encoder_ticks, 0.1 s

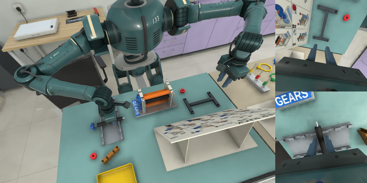R joints 79 66 -93 126 -101 83 -25, 352 -254 38, -1 0 -100, 100 -7 -1, 27. L joints 110 63 -105 114 -81 89 -44, 411 280 156, 0 1 -100, -100 7 0, 27. Torso joints 382. Base. Camera 690 -193 661, -59 14 -80, 32 95 -7
2950,2796,993,3482,901,2992,1764,27,3295,2761,857,3342,1126,3062,1543,27,382,0,0,2048

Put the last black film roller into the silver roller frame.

2934,2792,985,3475,883,2976,1758,15,3295,2761,857,3342,1125,3062,1543,27,382,0,0,2048
